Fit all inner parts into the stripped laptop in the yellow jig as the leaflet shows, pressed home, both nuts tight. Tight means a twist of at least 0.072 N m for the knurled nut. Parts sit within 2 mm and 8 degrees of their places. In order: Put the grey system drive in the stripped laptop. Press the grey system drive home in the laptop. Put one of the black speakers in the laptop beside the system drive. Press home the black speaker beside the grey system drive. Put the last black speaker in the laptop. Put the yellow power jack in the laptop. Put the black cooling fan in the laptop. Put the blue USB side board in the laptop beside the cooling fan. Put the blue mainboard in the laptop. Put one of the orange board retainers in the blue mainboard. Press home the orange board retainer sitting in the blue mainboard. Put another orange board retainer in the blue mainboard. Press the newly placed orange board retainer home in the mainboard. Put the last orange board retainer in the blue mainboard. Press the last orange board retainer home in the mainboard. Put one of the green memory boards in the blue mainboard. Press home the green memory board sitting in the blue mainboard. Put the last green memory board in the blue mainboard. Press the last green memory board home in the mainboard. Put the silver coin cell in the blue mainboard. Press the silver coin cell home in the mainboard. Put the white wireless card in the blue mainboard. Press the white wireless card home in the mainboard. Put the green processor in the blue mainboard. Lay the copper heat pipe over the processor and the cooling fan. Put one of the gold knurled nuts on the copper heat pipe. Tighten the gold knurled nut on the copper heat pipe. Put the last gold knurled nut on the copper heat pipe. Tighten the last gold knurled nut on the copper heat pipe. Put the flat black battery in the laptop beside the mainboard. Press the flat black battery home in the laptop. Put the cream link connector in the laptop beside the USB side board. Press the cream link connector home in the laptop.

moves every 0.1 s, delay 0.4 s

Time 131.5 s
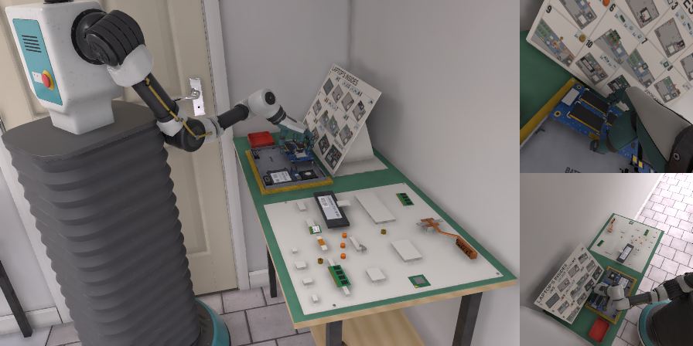C527 R524648588501600500598499519080t516500624i523595625m506595625r490543556l478542551e440602528

hold
Ri500493500
hold
Rt500511501i500495500m500495500
Rt500508501i499496501m500496500
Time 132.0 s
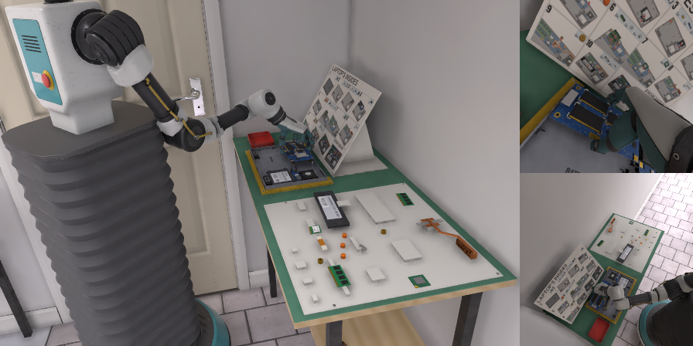C527 R524648588501600500598499519079t516500624i523595626m506595625r490543556l478542551e440602528

Rt500505501i499498501m500497501r500500501l500499501
R498497499502500499500t500504501m500498501r500499502l501499502
R498496498504500498500t500507500i500496500m500496500r500499503
R498497498505500499500t500512501i500493501m500494500r500499501
R498498499504500499500t500513501r500500499l500500499
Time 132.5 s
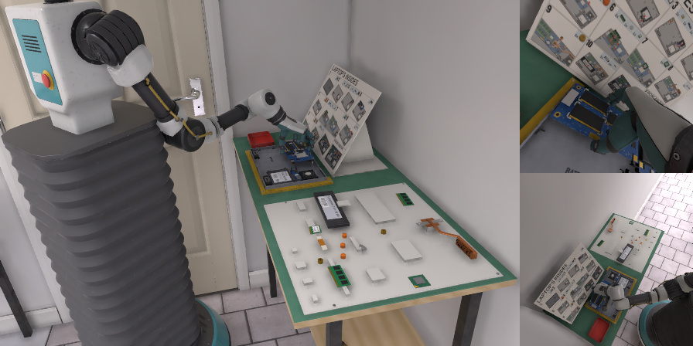C527 R524648588501600500598499519080t516500624i523595626m506595625r490543556l478542551e440602528

Rt500514501m500494500r500501498
R499498499
Rl500501499
hold
hold
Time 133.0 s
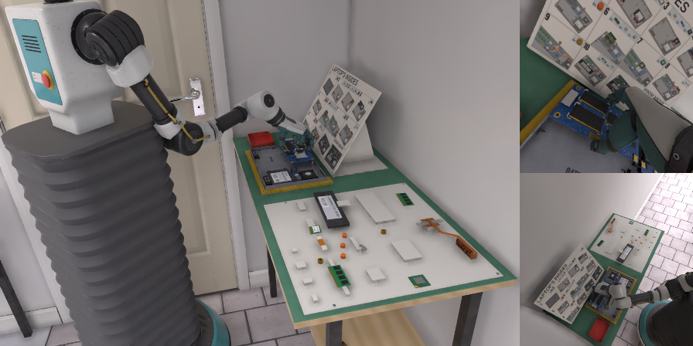C527 R523648588503600507598496519080t515500624i523594626m506595626r490542557l478541552e439604525

hold
hold
R498499500501500500500
R498501501
R499501500501500499500
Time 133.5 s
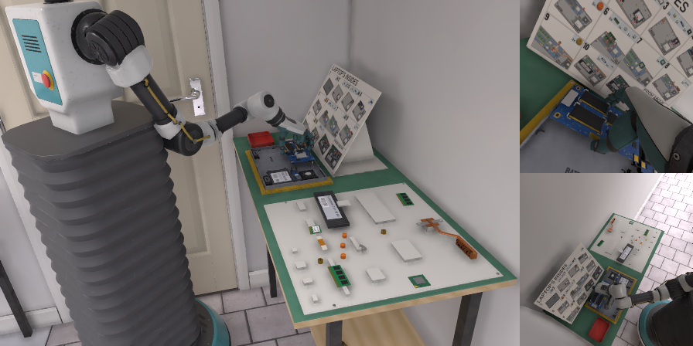C527 R524648587503600507598496519080t515500624i523594626m506595626r490543557l478542551e439604525

R499501500501500498500
R498501500501500497500
R497501500501500496500
R498500500501500496500
R498500500501500496500
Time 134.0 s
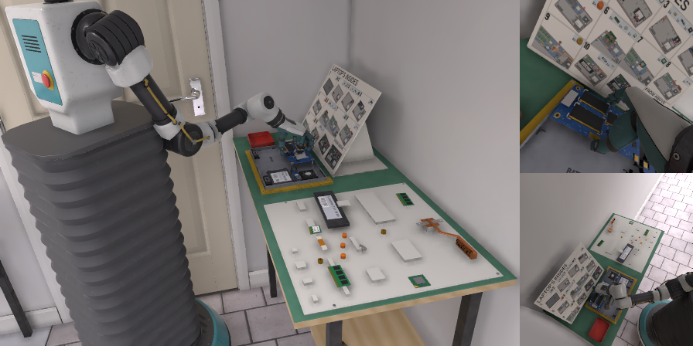C527 R524649588504600508598494519080t515500624i523594626m506595626r490543557l478542551e438604524

R498501500501500497500
R498500500500500497500
hold
R499500500t501510501i500495501m500495500r500500499
Rt500503500i500498500m500498500r500500499
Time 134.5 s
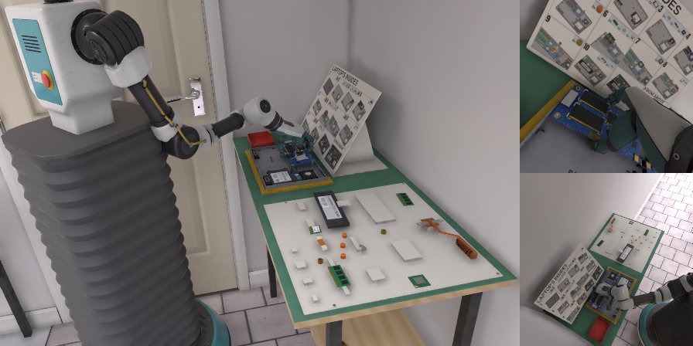C527 R523650588511599510597487519080t515500624i523594626m506595626r490543557l478542551e436605523

Rt500499500i500501500m500501500r500500501
Rt500497500i500503500m500503500r500500501
Rt500497500i500503500m500503500
Ri500501500m500502500
Ri500499500
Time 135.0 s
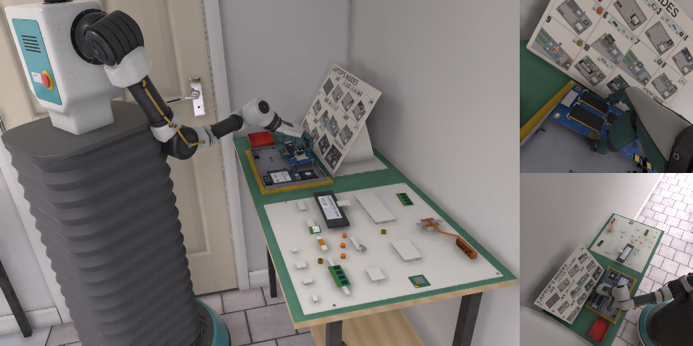C527 R523650588512599510597486519081t515499624i524595626m506595626r490543556l478542551e435605523

hold
Rt500498500i500499500
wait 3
Rt501498500
hold
hold
R498494500
R498487499
R500477494500500500500t500499500i500501500r500500502l500499502
R502473486500499501500r500498503l500499503
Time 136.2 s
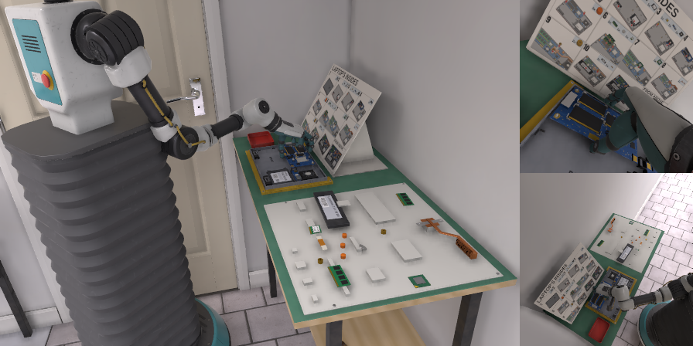C527 R524650588512599510597486519085t515497625i523596626m507598626r490543557l478542551e435605523

R505479471499496501500t499500500i500502500r500499503l501498505
R508489456498494502500r500497504l501499503
R511496444497494503500r500498504l501498504
R512498439497493504500
R512498439497493503500r500500502l501499503
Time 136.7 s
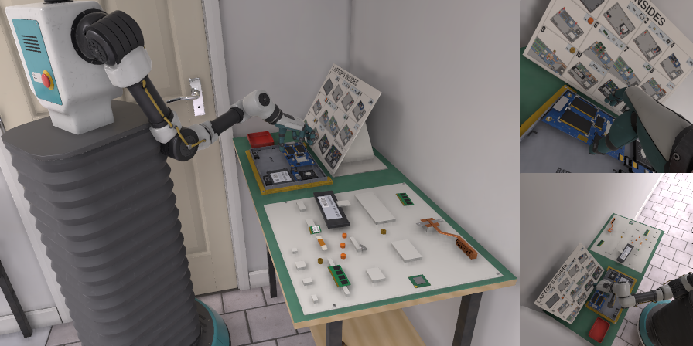C527 R525640581511599509597487521088t516495625i524597626m507598626r490541560l478541554e436607518

R512498439497493503500r500500502
R510498444497493503500
R509498451497494503500r500501502l500500501
R508498459497495502500
R506498469498496502500
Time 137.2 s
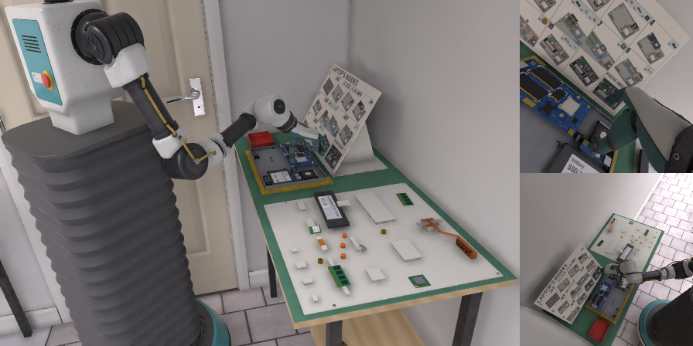C527 R532640549504600505594494534088t515495625i524598626m507598626r490540564l479539559e448607486

R504498479499497501500
R502498487
R500499495499500500500
hold
hold
